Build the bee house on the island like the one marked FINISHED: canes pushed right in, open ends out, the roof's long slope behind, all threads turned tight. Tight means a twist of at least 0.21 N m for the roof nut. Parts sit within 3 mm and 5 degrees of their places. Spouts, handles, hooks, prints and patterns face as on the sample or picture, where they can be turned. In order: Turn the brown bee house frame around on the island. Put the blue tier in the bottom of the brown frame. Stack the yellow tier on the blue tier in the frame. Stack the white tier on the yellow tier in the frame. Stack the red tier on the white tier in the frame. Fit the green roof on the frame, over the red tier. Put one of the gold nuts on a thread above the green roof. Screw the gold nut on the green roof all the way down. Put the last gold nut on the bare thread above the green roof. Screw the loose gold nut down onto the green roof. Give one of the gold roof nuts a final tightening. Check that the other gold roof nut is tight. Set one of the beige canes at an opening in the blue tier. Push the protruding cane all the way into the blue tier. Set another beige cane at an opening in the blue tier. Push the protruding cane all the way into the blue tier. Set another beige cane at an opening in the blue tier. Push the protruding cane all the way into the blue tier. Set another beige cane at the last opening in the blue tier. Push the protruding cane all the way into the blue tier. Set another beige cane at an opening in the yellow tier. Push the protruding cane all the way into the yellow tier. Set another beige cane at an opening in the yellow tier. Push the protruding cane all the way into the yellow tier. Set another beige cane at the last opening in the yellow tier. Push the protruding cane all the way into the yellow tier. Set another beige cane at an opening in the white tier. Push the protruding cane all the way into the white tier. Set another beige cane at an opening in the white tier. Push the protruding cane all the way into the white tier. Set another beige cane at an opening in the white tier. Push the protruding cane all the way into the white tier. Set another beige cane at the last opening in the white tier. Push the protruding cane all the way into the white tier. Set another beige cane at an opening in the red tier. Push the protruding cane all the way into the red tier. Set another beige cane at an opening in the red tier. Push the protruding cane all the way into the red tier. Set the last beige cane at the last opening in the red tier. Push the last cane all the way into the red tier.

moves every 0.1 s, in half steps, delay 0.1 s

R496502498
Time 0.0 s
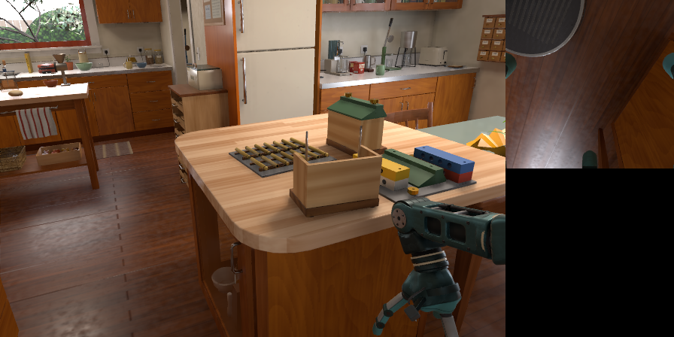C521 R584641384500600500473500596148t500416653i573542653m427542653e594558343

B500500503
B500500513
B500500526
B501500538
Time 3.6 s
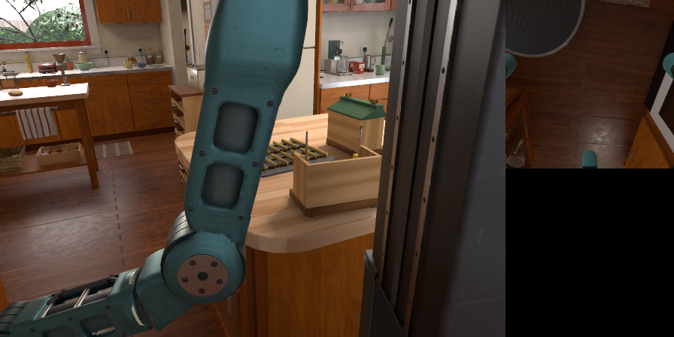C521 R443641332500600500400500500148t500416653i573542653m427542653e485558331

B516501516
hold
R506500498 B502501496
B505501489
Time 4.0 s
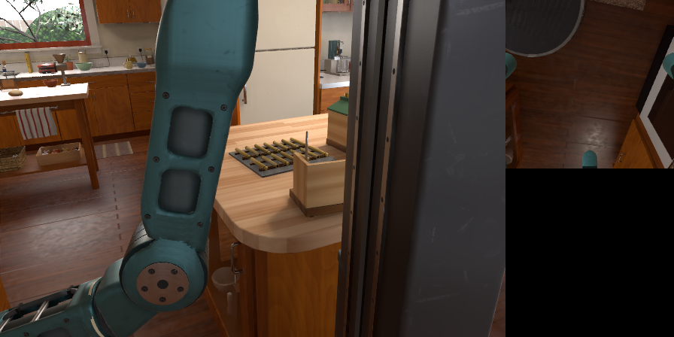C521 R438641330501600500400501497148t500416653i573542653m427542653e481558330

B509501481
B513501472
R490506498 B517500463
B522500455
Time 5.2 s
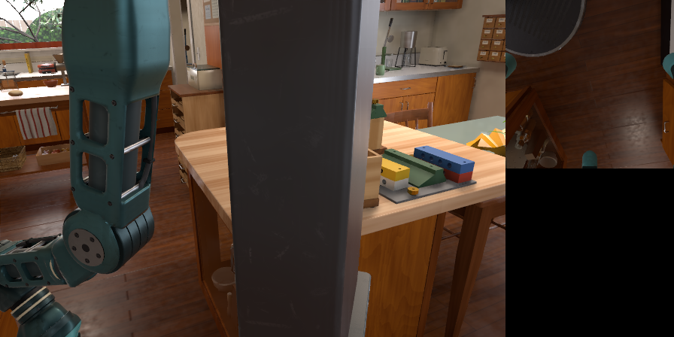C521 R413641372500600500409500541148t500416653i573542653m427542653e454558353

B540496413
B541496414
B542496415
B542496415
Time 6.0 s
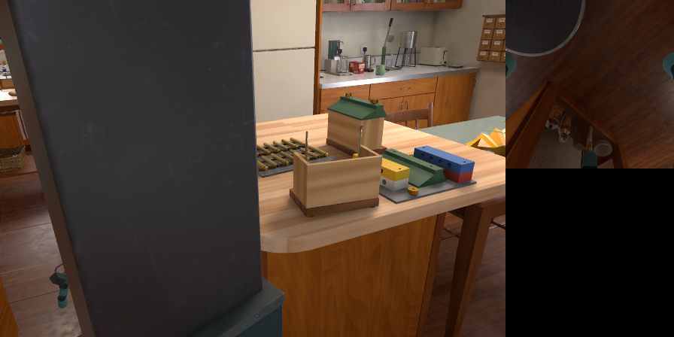C521 R414642426500600500441500581148t500416653i573542653m427542653e439558390

B535496433
B533497437
R490506512 B531497443
B528497447
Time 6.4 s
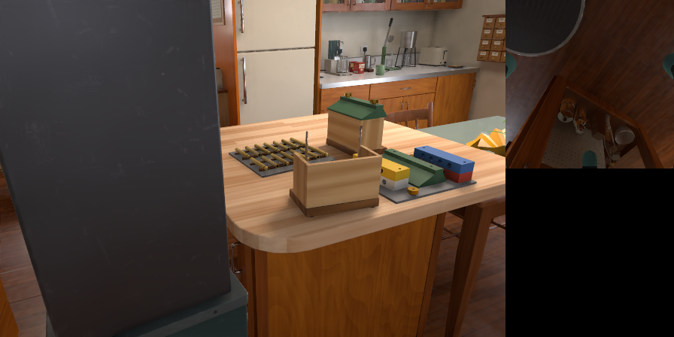C521 R418642448500600500458501591148t500416653i573542653m427542653e437558408

B524498453
B520498461
B517498466
B514498472
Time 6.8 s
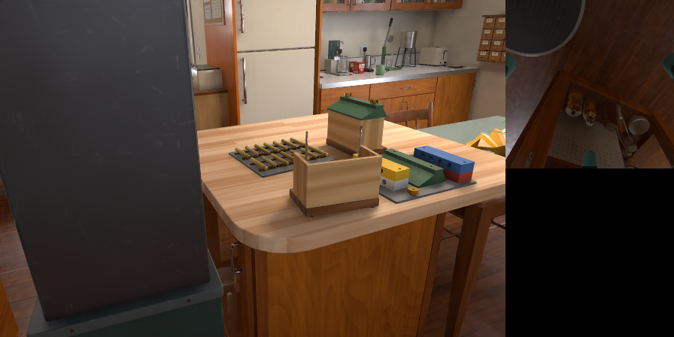C521 R427641460500600500471500596148t500416653i573542653m427542653e439558419

B510498480
R498500500 B507498488
B503498494
hold
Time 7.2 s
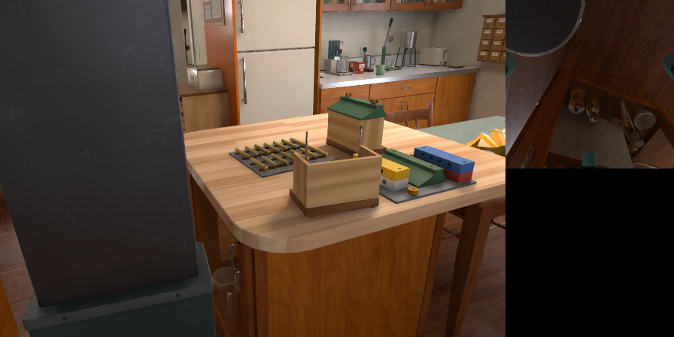C521 R428642464500600500474500597148t500416653i573542653m427542653e439558423

hold
R498500500
hold
hold
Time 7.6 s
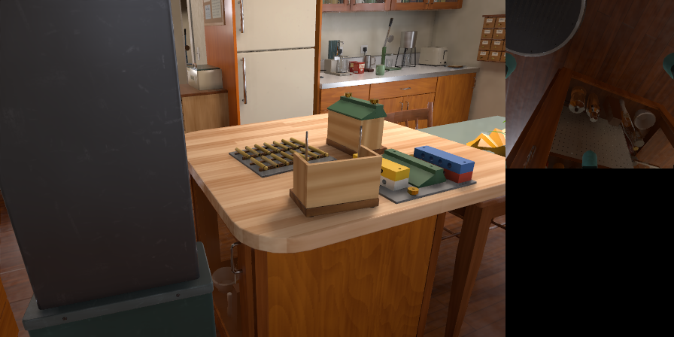C521 R428641464500600500474500597148t500416653i573542653m427542653e439558422

hold
hold
hold
hold
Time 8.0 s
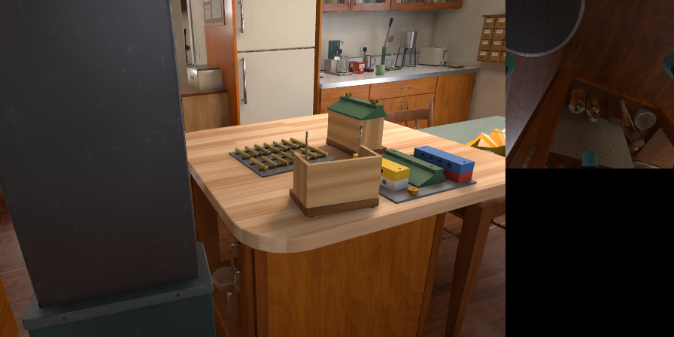C521 R428641464500600500475500597148t500416653i573542653m427542653e439558422

R516494500506496498500t500502500i498499500m502499500 B500500500
R538486502512490498500t500508500i493496500m507496500
R568470501520482494500t500512500i490494500m510494500
R590452499524476490500t500511500i490494500m510494500
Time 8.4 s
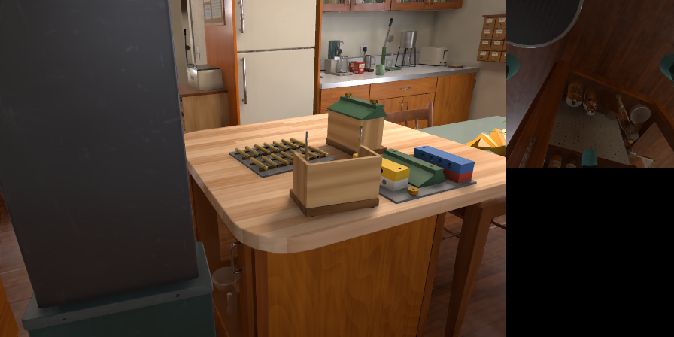C521 R436638465501600508467492594137t500423653i566538653m434538653e442559414

R600436499524474486500t500508500i491495500m509495500
R602424501522476484500t500505500i491495500m509495500
R598418501516478482500t500505500i491495500m509495500
R596414503510482480500t500506500i491495500m509495500
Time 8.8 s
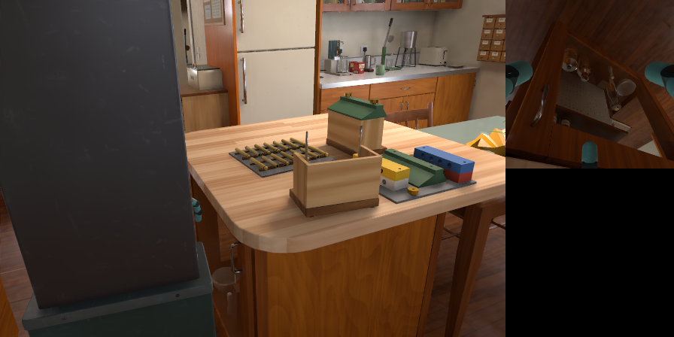C521 R458622465508597525450482585114t500432653i555532653m445532653e444560400

R596414505504484478500t500507500i491495500m509495500
R596416505500488478500t500508500i490494500m510494500
R598416509498490480500t500508500i490494500m510494500
R598416513496492480500t500508500i490494500m510494500
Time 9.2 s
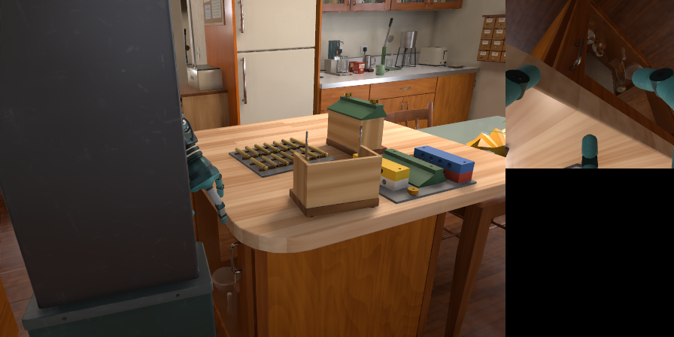C521 R479604466518594527439489579091t500441653i544526653m456526653e443560401

R600418519494496482500t500508500i491495500m505497500
R600420523492500484500t500508500i495497500m505497500
R600420527492502488500t500509500i497498500m504498500
R602424525492504490500t500500499i498499499m502499499
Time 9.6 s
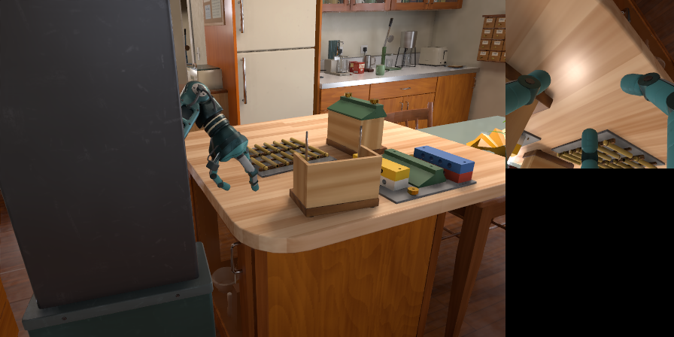C521 R501586470528593523437500578074t500451653i537521653m462522653e449559415

R606428519492506494500t500507498i489494497m511494497
R610434511492508498500t500503500i499500500m501500500
R614444499494512500500t500505500
R618454485494514502500i501501501m500500501
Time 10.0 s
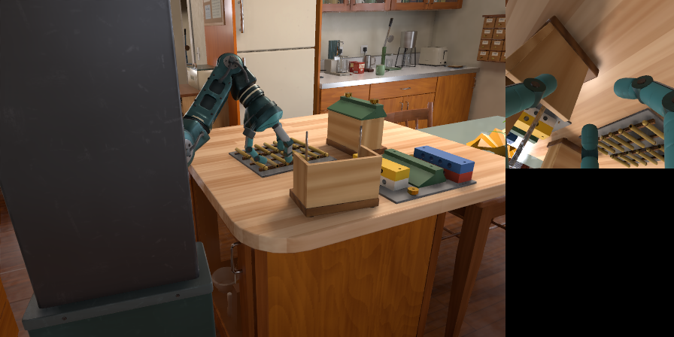C521 R525572472531594516442505582065t500456652i533519652m466520652e464553432

R620464475496518506500t500503500i503502500m498501500
R620472471496524510500
R614484477498534512500i502501500
R602494487502540514500
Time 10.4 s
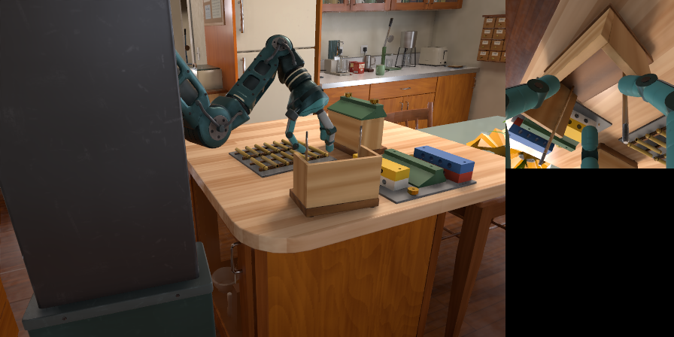C521 R550566467525596508458504591066t500459652i536521652m465520652e484541440

R572512497504534510500
R542526502502526506500
R516528502500514504500
R504520502500506500500
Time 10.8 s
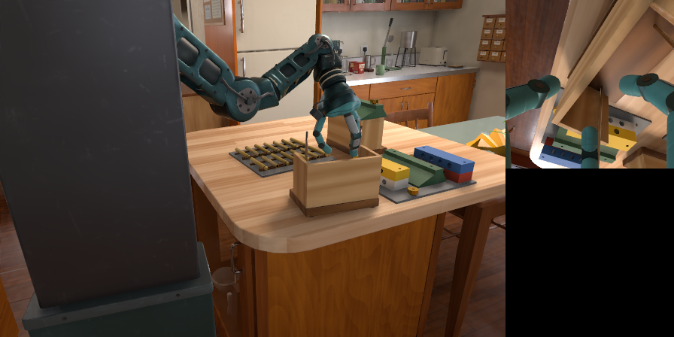C521 R562570466520598504476500597066t500459652i536521652m464521652e495531443

R500512500
hold
hold
hold
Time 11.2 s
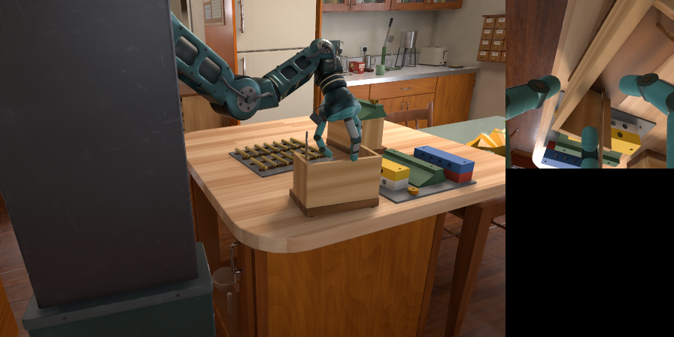C521 R562572466521598504477500597066t500459652i536521652m464521652e495531442

R498512500t500504500i496498500m504498500
R498528502502498502500
R498544502t500504500i496498500m504498500
R500554500500500500500t500504500i496498500m504498500
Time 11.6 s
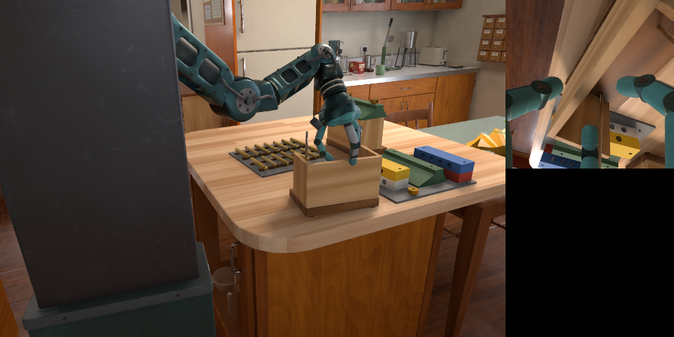C521 R562577467520598505477499597059t500463652i532519652m468519652e494532442

R500560500t500504500i496498500m504498500
R500560500t500504500i496498500m504498500
R500552500t500504500i496498500m504498500
R498540500t500504500i496498500m504498500
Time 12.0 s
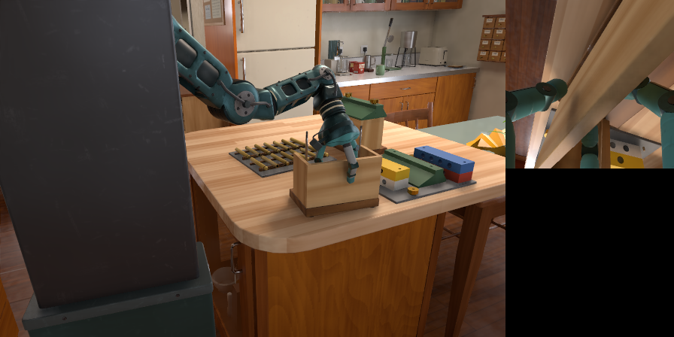C521 R562590467520598505477500597049t500467652i528516652m472516652e493533441

R498524500t500504500i496498500m504498500
R500512500t500504500i496498500m504498500
R500504500t500504500i496498500m504498500
Rt500504500i496498500m504498500
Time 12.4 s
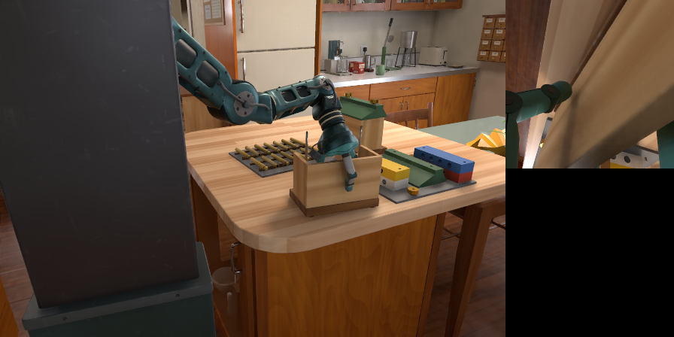C521 R561594467520598505477500597039t500472652i524514652m476514652e493533441

Rt500504500i496498500m504498500
R500500500t500504500i496498500m504498500
Rt500504500i496498500m504498500
Rt500499500i496498500m504498500
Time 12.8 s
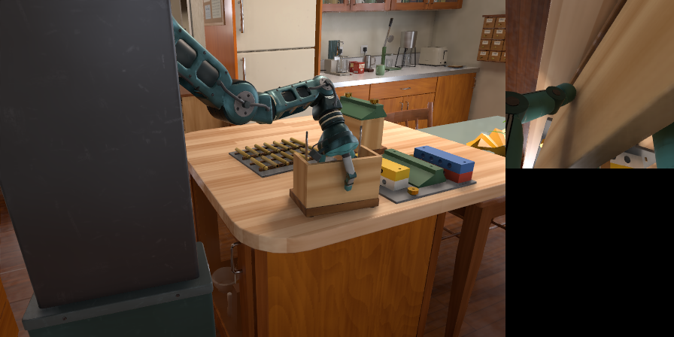C521 R562594467520598505477500597030t500476652i520511652m480511652e493533441

Ri496498500m504498500
Ri496498500m504498500
Ri496498500m504498500
Ri496498500m504498500
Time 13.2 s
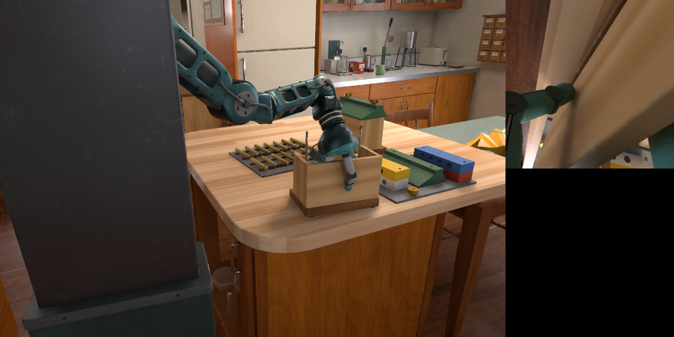C521 R562594467520598505477500597024t500475652i515509652m485509652e493533441

Ri496498500m504498500
Ri496498500m504498500
Ri496497500m504498500
Ri496497500m504498500
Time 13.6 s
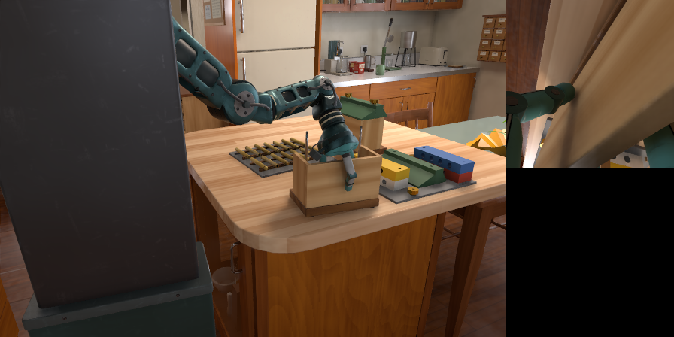C521 R562594467520598505477500597018t500475652i511506653m489506652e493533441

Ri495497500m504497500
Ri495497500m504497500
R498496504i495497500m505497500
R498488510t500501500i498499499m502499499
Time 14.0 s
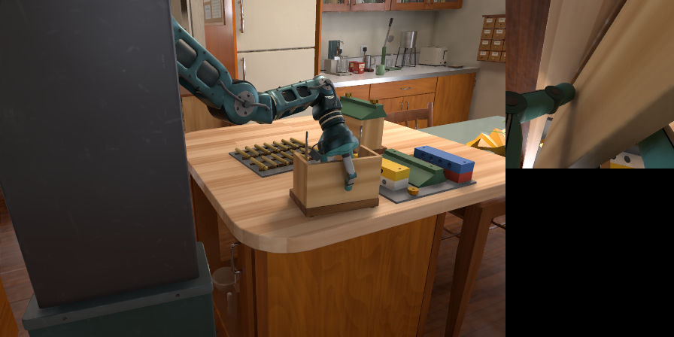C521 R561593467520598505477500597012t500474652i507504653m492504653e493533441

R496482516t500509497i489494493m511494493
R496480518t500519492i479488483m521488484
R496478522t500530485i470483473m530483473
R494472526i472484474m528484475
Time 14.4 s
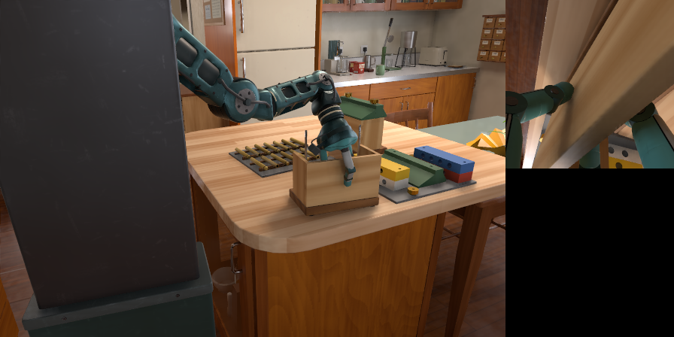C521 R561589469520598505477500597005t500480651i505503651m494503652e494532443

R494464522t500521489i472484475m528484475
R496454514i471483475m529483475
R500446504
R500448498
